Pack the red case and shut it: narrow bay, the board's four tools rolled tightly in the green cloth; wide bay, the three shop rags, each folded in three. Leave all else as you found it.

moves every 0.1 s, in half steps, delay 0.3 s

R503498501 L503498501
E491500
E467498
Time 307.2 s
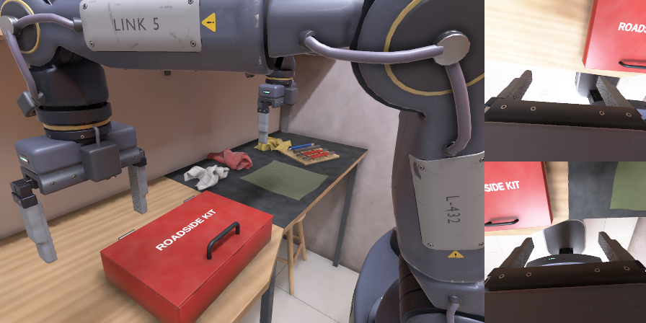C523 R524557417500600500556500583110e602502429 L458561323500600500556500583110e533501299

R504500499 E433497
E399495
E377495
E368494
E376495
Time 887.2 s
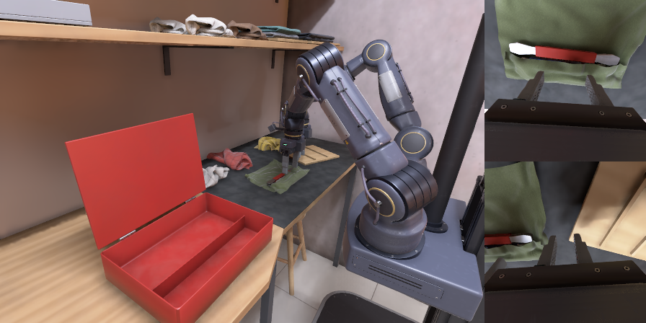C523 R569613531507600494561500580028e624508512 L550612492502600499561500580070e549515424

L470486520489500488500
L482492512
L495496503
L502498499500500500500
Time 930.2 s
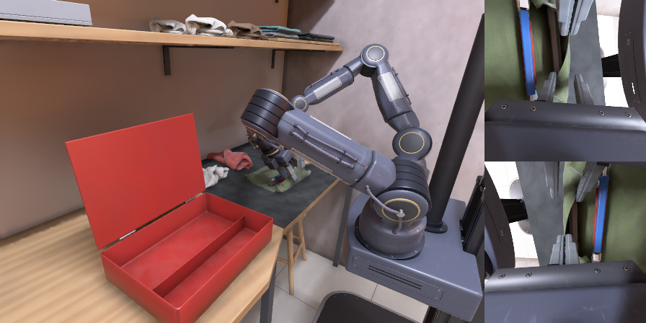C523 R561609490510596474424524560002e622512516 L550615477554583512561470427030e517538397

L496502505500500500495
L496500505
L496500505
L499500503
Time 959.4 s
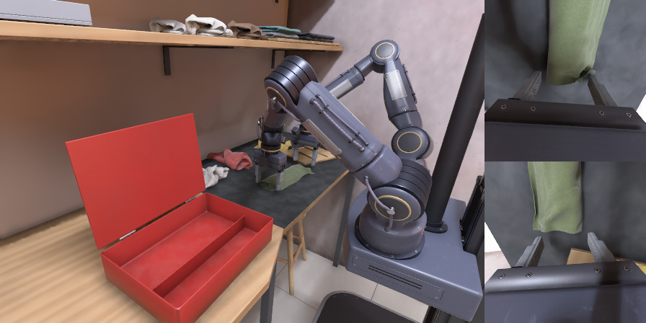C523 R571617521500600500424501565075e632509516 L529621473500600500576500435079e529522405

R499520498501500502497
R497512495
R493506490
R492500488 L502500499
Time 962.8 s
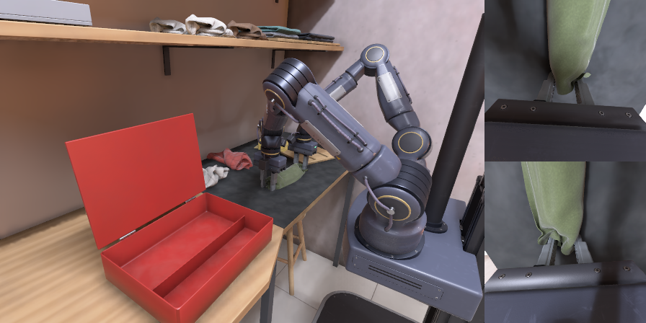C523 R566623516500600500424500565028e624512517 L529623473500600500576500435028e529523406

R501498497500500500490 L502498499500500500490
hold
hold
R502500499501500502495 L501500497500500500494
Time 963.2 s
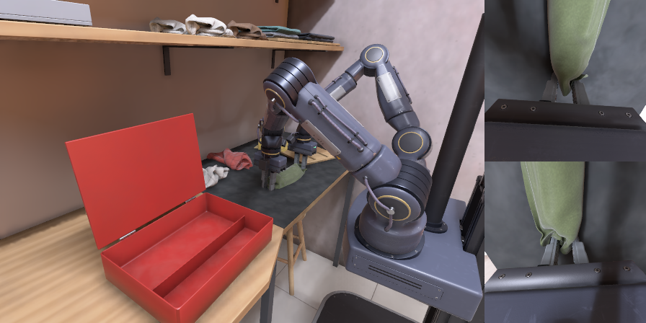C523 R566623516500600500424501565018e624512517 L529623473500600500576500435018e529523406

hold
hold
hold
hold
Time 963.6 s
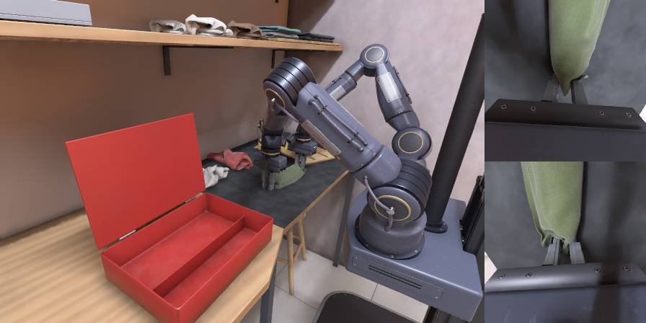C523 R566623516500600500424500565013e624512517 L529623473500600500576500435018e529523406

L502500499
R500498500500500500495 L502500499500500500495
hold
R501498497500500500495
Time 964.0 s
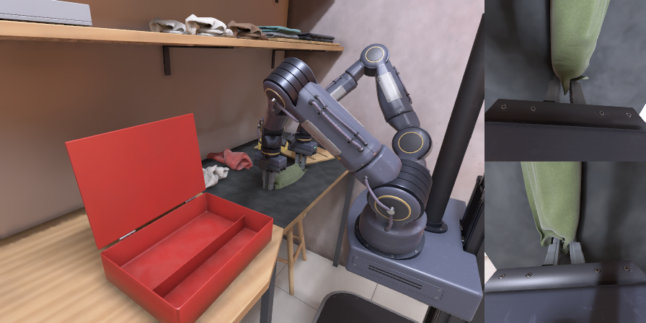C523 R566623516500600500424500565013e624512517 L529623473500600500576500435013e529523406

hold
hold
hold
hold
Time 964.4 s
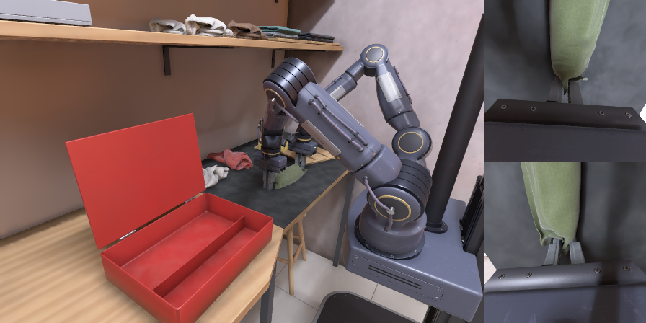C523 R566623516500600500424500565013e624512517 L529623473500600500576500435008e529523406

hold
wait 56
R500494500 L502494499
R500488500 L503490498
R499484498 L502486499
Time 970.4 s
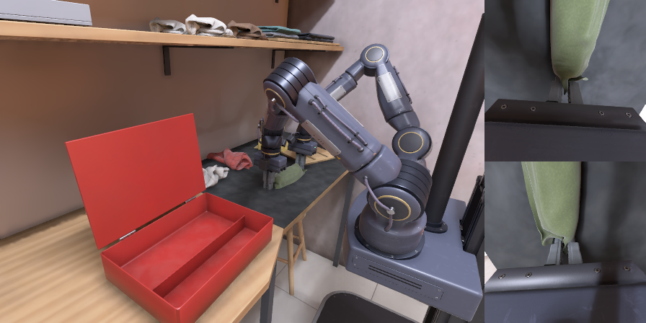C523 R566623516500600500424500565008e624512517 L529623473500600500576500435008e529523406

R501484497 L503484501
R501484497500500500495 L501482502
R501484497 L502484499
R501484497 L502486499500500500495
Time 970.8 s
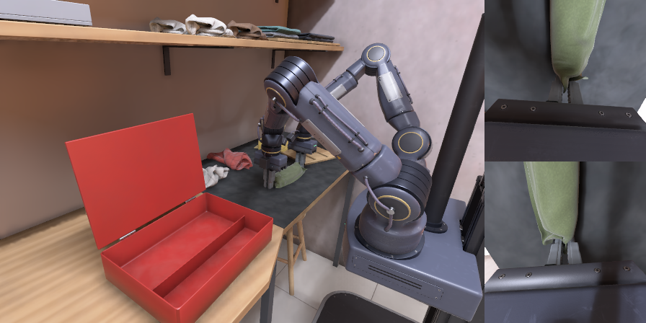C523 R566621516500600500424500565007e625511517 L529622473500600500576500435008e529523406

R501484497 L502486499
R499486498 L503484501
R499486498 L503484501
hold
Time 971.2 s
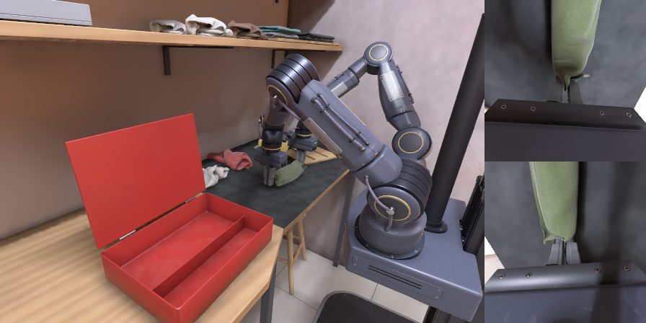C523 R566618516500600500424500565004e626510516 L529619473500600500576500435008e530521405

R501494497 L502494499
hold
hold
hold
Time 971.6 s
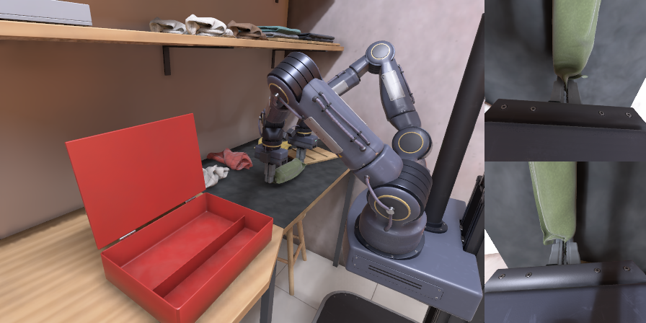C523 R566616516500600500424500565004e627509515 L529617473500600500576500435004e531520404

R498486494 L499486496
R498476489 L498476494
R496468486 L498468489
R495468482 L499468484
R489466469501498502500 L494466470503498501500
R484464455502498503500 L490466456504498502500
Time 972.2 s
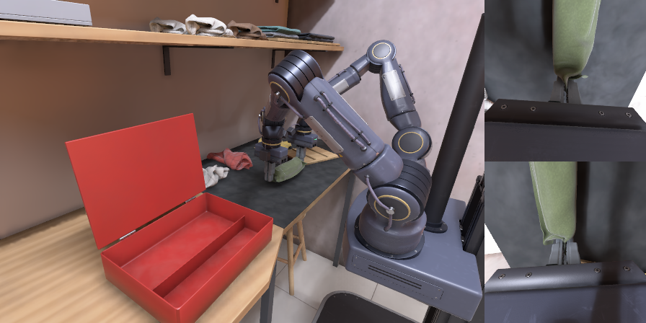C523 R565614515500600500424500565004e628508514 L529614473500600500576500435004e531519403

R480462446502498503500 L485464445504498502500
R478462442502498503500 L485462442502498503500
R477464441502498503500 L484464441502498503500
R476466436502498506500 L482466437504498502500
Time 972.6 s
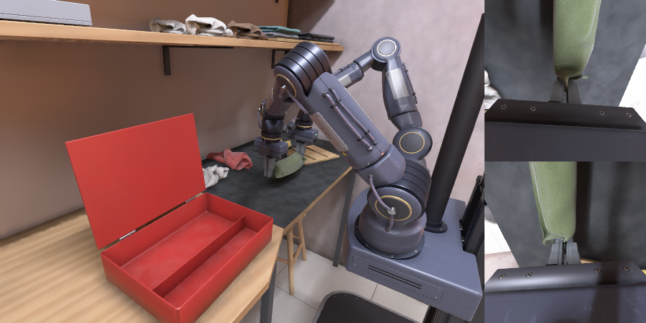C523 R563608510499600501424499565004e630506511 L527608467498600501576502435004e534515396

R472472430502496506500 L478472428504496502500
R466476417502496506500 L475476416503496505500
R461480410503496505500 L470480409503496505500
R460482409503496505500e454504478 L468482406503498505500
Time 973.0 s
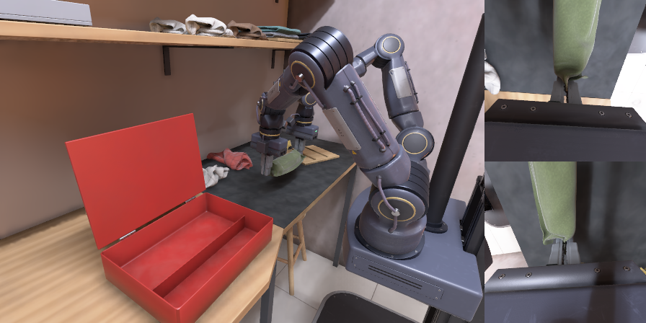C523 R559601498497600504423495564004e628504507 L523601455496600503577505436004e540509383

R459482407502496506500 L468484406505496504500
R461484406502496506500 L469484403503496505500
R460486409503496508500 L468486406503496505500
R457486408503496508500 L466488407503498505500
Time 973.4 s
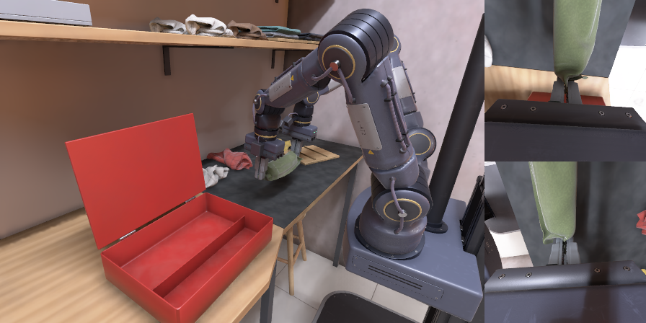C523 R551596481494600506422491561004e621503502 L517596437492600506578509439004e550503369

R455490408503496508500 L462490408503498505500
R454494410502498506500 L460494409503498505500
R451498410502498506500 L459496410505498504500
R451498413503498508500 L455498412505498504500
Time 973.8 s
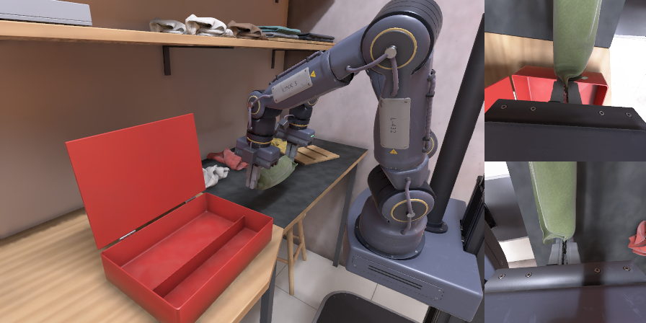C523 R543594462490599508421487559004e611505494 L509594417489599508579514441004e563499361

R451498413503496508500 L455500412503498505500
R452500414503496508500 L458500413504498507500
R452500414503498508500 L458498413504498507500
R451498413503498508500 L457498411503498505500
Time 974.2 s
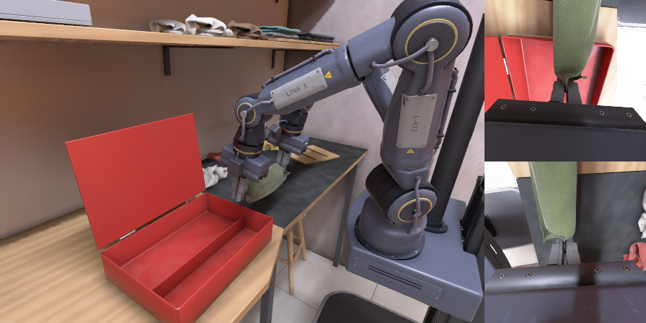C523 R533593443486598511420483558004e599508482 L500593398486598511580518442004e569498359

R451498413503498508500 L455500412503498505500
R452500414503498508500 L456502414503498505500
R453500416503498508500 L459500414503498505500
R456500424503498508500 L462502422503498505500e476518478
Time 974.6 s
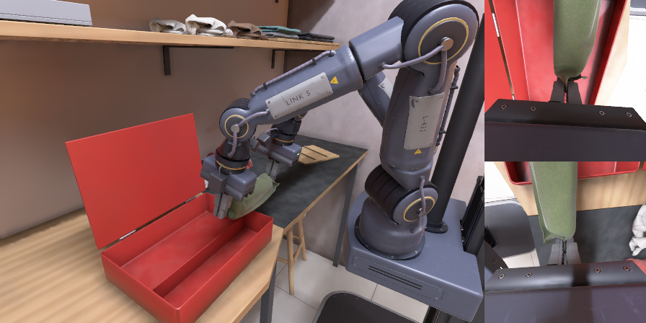C523 R522593425482598513420478556004e589514467 L490593380482597513580523444004e568498358

R464504440502498506500 L470504438503500505500
R475508456502498506500 L480510456503500505500
R482510469 L485510471
R487510473501500504500 L489512476502500503500
